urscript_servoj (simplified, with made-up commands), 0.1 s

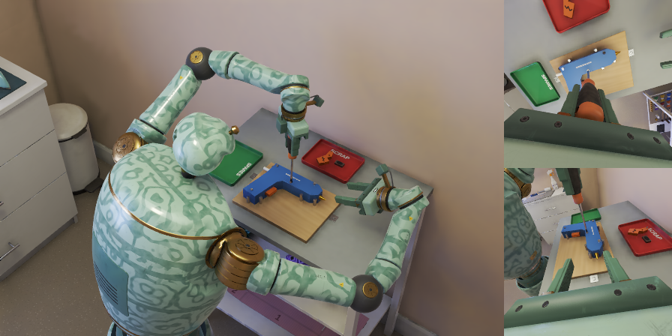R joints 83 46 -52 81 -80 105 -104, 566 -165 123, -24 88 -41, 96 27 -1, 56. L joints 142 12 -101 86 -92 109 -162, 513 13 197, 0 0 -100, -31 -95 0, 30. Torso joints 148. Base. Camera -444 -1041 1514, 43 56 -70, 79 -61 0
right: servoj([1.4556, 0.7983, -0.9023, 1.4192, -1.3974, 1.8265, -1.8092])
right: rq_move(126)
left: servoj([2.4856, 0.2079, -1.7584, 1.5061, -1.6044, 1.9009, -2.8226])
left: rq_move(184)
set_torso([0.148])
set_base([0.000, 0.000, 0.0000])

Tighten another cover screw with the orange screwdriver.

right: servoj([1.4555, 0.7992, -0.9018, 1.4200, -1.3970, 1.8266, -1.8092])
left: servoj([2.4962, 0.2014, -1.7556, 1.4898, -1.6012, 1.9172, -2.6282])
left: rq_move(255)
set_base([0.000, 0.000, -0.0003])
